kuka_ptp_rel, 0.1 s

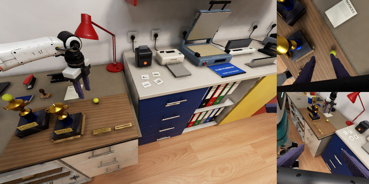R joints -24 58 72 137 -53 95 -33, 271 -277 1079, 38 67 -64, 92 -37 15, 128. L joints 95 42 -98 77 -91 91 119, 551 315 896, 0 13 -99, 100 -10 -1, 52. Torso joints 324. Base. Camera 152 6 1298, 72 5 -69, 7 -100 0

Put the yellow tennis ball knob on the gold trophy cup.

R: PTP_REL {A1 0.01, A2 0.01, A3 0.05, A4 0.06, A5 0.03, A6 -0.01, A7 0.06}
L: PTP_REL {A1 -2.41, A2 -2.21, A3 0.58, A4 -5.67, A5 0.92, A6 -2.37, A7 -0.52}
